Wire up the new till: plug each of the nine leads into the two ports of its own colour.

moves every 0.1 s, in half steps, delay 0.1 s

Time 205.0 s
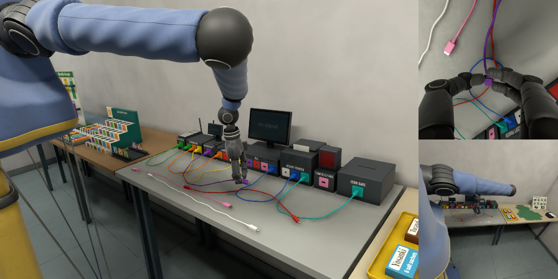C518 R518624502511599500526497597007t500482661i515506661m485517662e502493404

R505516411496556501500
R504524419496540501500
R505530432498526501500
R502532452t500523484i500483488m500479488
R499532468500504500500t500520487i500486490m500482491
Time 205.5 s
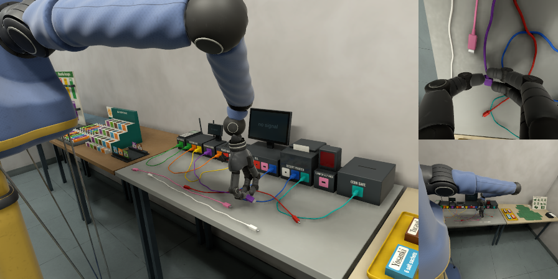C518 R520630481509599493564500577007t500482661i515506661m485517662e499485397

R498530484t500518488i500487491m500483491
R498530494
R497524497t500519488i500485490m500482491
R497520499t500521487i500483488m500479490
Rt500522486i500481486m500478488
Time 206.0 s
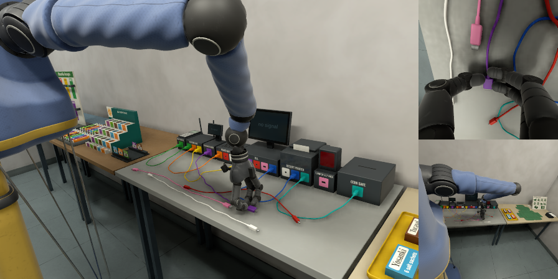C518 R520637476509599492566500576007t500483659i515507663m485518662e499487397

Rt500523485m500477488
hold
hold
hold
hold
Rt500522486i500482487m500479489
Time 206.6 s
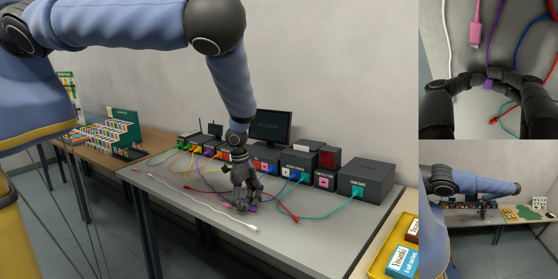C518 R521638476509599493566499575007t500483659i515506662m485518662e499487396

Rt500515490i500491491m500484492
Rt500502496i500508497m500497496
Rt500491500i500514498m500506498
Rt500489502i500518499m500508500
Rt500489503i500514500m500509502
